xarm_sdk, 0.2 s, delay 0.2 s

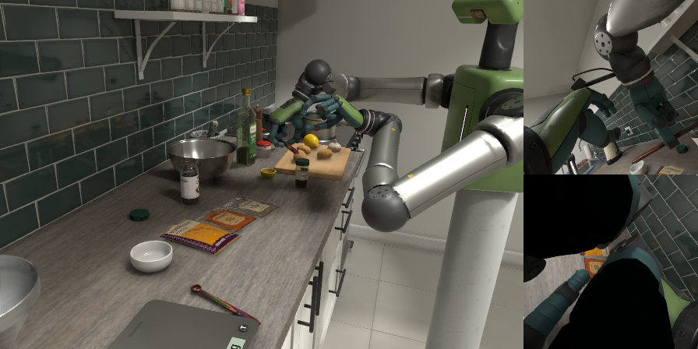R 567 37 192, -4 -2 -100, 88 47 -5, 2, tips 18 34 106, 18 57 108, 6 45 65, -10 42 58, -22 41 53. L 509 89 286, 88 29 -38, -36 -13 -92, 28, tips 15 -25 124, 24 -68 125, 6 -68 125, -10 -40 66, -21 -39 59. Camera 493 1142 515, 11 -93 -34, -99 -13 2
right.set_servo_cartesian([567.0, 37.1, 191.8, -177.4, -0.1, 117.8])
right.set_gripper_position(16)
right.move_thumb(17.6, 34.0, 106.1)
right.move_index(18.4, 57.0, 108.1)
right.move_middle(6.2, 44.6, 64.7)
right.move_ring(-10.4, 41.8, 57.8)
right.move_little(-21.6, 41.1, 52.6)
left.set_servo_cartesian([509.1, 88.6, 286.3, -112.5, -0.8, -71.5])
left.set_gripper_position(246)
left.move_thumb(15.0, -25.2, 124.2)
left.move_index(23.8, -68.1, 125.4)
left.move_middle(6.3, -68.0, 125.0)
left.move_ring(-9.9, -40.5, 66.2)
left.move_little(-20.8, -38.9, 59.4)

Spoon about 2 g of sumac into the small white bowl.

right.set_servo_cartesian([572.1, -46.2, 260.7, -175.7, -0.1, 116.3])
right.set_gripper_position(1)
right.move_thumb(18.3, 36.6, 105.3)
right.move_index(19.0, 53.2, 106.3)
right.move_middle(6.2, 44.7, 64.8)
right.move_ring(-10.7, 42.1, 57.4)
right.move_little(-20.7, 40.1, 53.3)
left.set_servo_cartesian([506.9, -7.0, 306.9, -100.4, -1.4, -74.4])
left.set_gripper_position(247)
left.move_thumb(15.0, -24.9, 124.0)
left.move_index(23.7, -68.0, 125.2)
left.move_middle(6.3, -67.9, 125.0)
left.move_ring(-9.9, -40.6, 66.4)
left.move_little(-21.3, -39.0, 59.4)
